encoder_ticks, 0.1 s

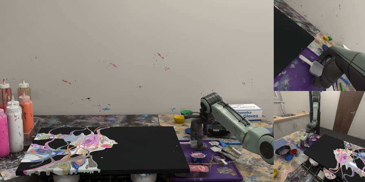R joints 17 17 91 -18 -71 27, 662 -230 34, 5 -5 -100, 72 -69 7, 60, tips 19 16 149, 31 95 150, 9 96 150, -13 49 75. Torso joints 649. Camera -254 1140 672, 66 -71 -24, -73 -68 0
2247,2242,3081,1842,1241,2352,60,19,16,149,31,95,150,9,96,150,-13,49,75,649

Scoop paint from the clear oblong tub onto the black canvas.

2246,2242,3081,1842,1241,2352,60,20,16,149,31,95,150,9,96,150,-13,48,79,649
